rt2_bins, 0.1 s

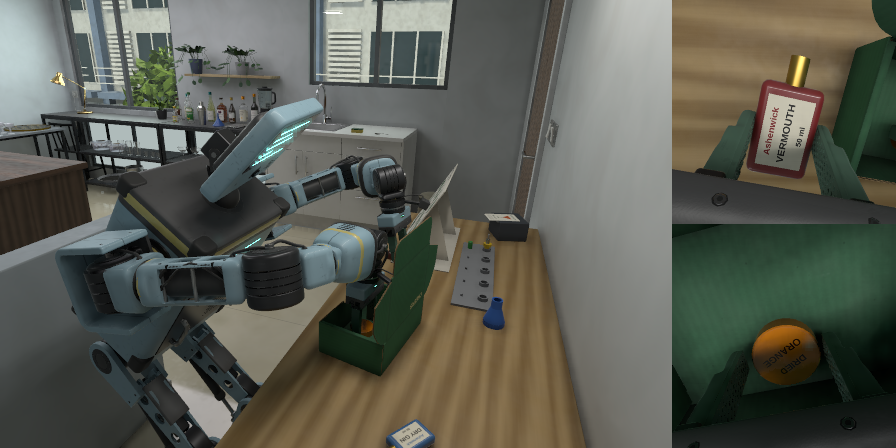R 471 82 30, 0 -1 -100, -13 -99 1, 65. L 498 289 134, 23 -3 -97, -14 -99 -1, 49. Base. Camera 744 -748 614, -37 86 -35, 92 40 2

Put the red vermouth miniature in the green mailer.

0 129 128 147 128 128 128 105 128 128 128 128 128 128 154 128 128 128
